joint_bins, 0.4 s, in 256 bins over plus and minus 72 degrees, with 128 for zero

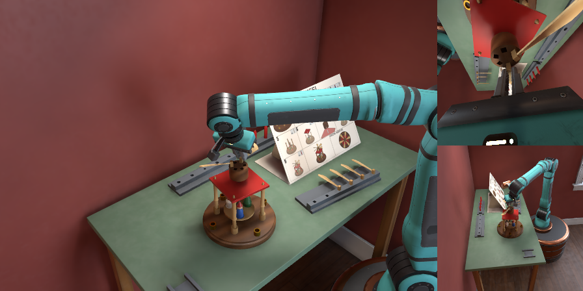R joints -44 0 95 -25 97 115, 525 318 255, 15 -44 -89, 95 32 0, 8. Camera -178 1022 961, 63 -55 -56, -68 -74 -4

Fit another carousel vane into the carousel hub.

128 128 128 128 128 128 53
